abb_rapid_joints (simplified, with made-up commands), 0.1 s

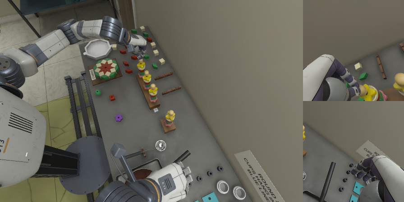R joints 100 52 -81 107 -104 78 -135, 574 -200 278, 0 0 -100, 98 20 0, 70, tips 15 5 124, 21 89 126, 4 90 126, -12 90 121, -28 92 108. L joints 65 57 -47 110 48 -99 62, 570 340 210, 0 0 -100, -89 -45 0, 0, tips 14 -43 124, 16 -53 126, 7 -44 63, -10 -41 57, -22 -41 52. Torso joints 665. Camera 536 -194 773, 7 44 -89, 98 -18 -1
T_ROB_R: MoveAbsJ [100.3,52.4,-80.9,107.1,-104.4,77.6,-135.5], v10, fine, tool0;
T_ROB_R: g_MoveTo 69.9;
T_ROB_R: Set_thumb [15.1,4.5,124.3];
T_ROB_R: Set_index [21.4,89.2,125.6];
T_ROB_R: Set_middle [4.5,89.5,125.5];
T_ROB_R: Set_ring [-12.2,89.8,121.4];
T_ROB_R: Set_little [-27.9,91.9,108.3];
T_ROB_L: MoveAbsJ [64.9,57.4,-47.2,109.7,48.2,-99.5,62.2], v10, fine, tool0;
T_ROB_L: g_MoveTo 0.0;
T_ROB_L: Set_thumb [14.4,-42.9,124.3];
T_ROB_L: Set_index [16.3,-53.2,125.8];
T_ROB_L: Set_middle [6.6,-44.3,63.4];
T_ROB_L: Set_ring [-9.9,-41.4,56.6];
T_ROB_L: Set_little [-21.6,-40.8,51.5];
Set_torso [665.3];

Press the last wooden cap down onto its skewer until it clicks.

T_ROB_R: MoveAbsJ [100.4,52.2,-80.9,106.9,-104.4,77.7,-135.5], v10, fine, tool0;
T_ROB_R: g_MoveTo 70.0;
T_ROB_R: Set_thumb [15.2,4.6,125.0];
T_ROB_R: Set_index [21.4,89.4,125.6];
T_ROB_R: Set_middle [4.5,89.7,125.5];
T_ROB_R: Set_ring [-12.1,90.0,121.4];
T_ROB_R: Set_little [-27.8,91.9,108.3];
T_ROB_L: MoveAbsJ [65.7,57.5,-48.4,109.3,48.7,-99.1,62.3], v50, fine, tool0;
T_ROB_L: Set_thumb [15.5,-55.1,119.5];
T_ROB_L: Set_index [18.2,-40.7,121.0];
T_ROB_L: Set_middle [6.6,-45.0,62.9];
T_ROB_L: Set_ring [-9.9,-43.4,55.6];
T_ROB_L: Set_little [-21.4,-41.5,50.9];
